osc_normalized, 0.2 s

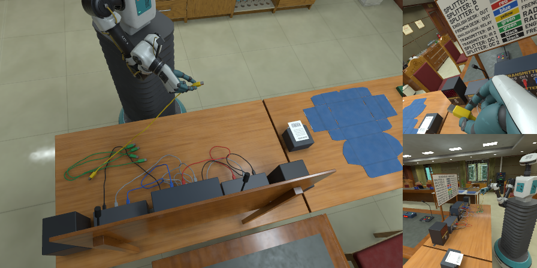R 500 -158 421, 57 68 -45, 76 -64 0, 3, tips 17 35 124, 15 60 125, 7 45 62, -11 44 56, -23 42 51. Base. Camera 876 -659 1231, -23 39 -89, 76 64 8

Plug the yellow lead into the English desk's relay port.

[0.007, 0.002, -0.003, 0.000, 0.000, 0.000, 1.00, 0.000, 0.000, 0.000, 0.000, 0.000, 0.000, 0.000, 0.000, 0.000, 0.000, 0.000, 0.000, 0.000, 0.000, 0.000, 0.203, 0.253, 0.037]
